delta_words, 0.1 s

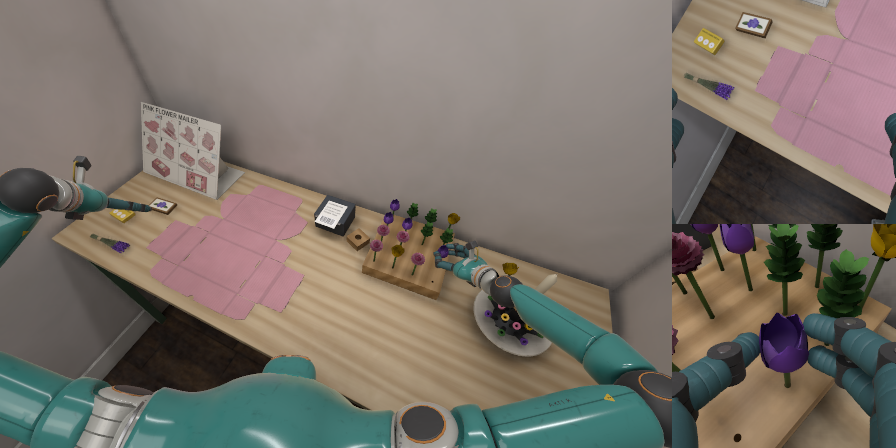R 312 764 526, -30 50 81, 94 -1 35, 27, tips 0 -23 146, 12 20 147, -12 23 147. L -539 512 502, -18 77 62, 97 23 -1, 126, tips 0 75 145, 12 -74 147, -12 -74 147. Base. Camera 898, -1 76 64, 100 2 0

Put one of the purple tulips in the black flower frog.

R right 0 close 16t500504498i500498499m500496499 L right 0 B500500500
